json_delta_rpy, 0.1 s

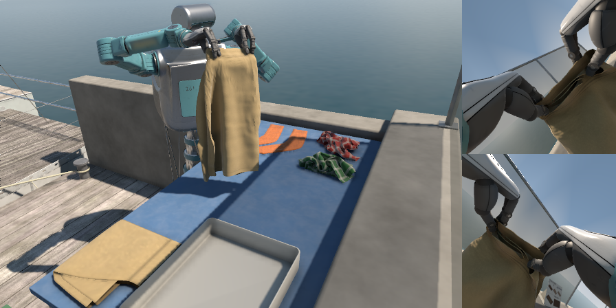R 640 -87 548, 73 24 -64, 61 20 77, 1, tips 19 34 125, 21 52 126, 4 49 126. L 642 34 546, 75 -11 -65, -64 9 -76, 0, tips 15 -36 125, 22 -51 126, 3 -49 125. Base. Camera 1707 -496 752, -82 35 -46, 40 91 -3

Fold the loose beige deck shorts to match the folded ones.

{"right": {"grip": 0.00}, "base": {"forward": 2.2, "left": -18.0, "turn_left": 0.8}}
